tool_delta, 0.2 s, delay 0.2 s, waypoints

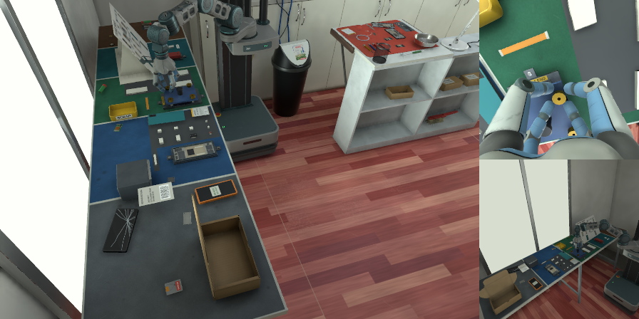R -353 881 1364, 0 100 0, 74 0 67, 33, tips 0 -27 158, 26 0 157, 0 26 157, -26 0 157. Base. Camera 933, 0 71 70, 100 0 0

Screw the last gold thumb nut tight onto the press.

R499500500500500500489t500506500i495500500m500495500r505500500 B500500500
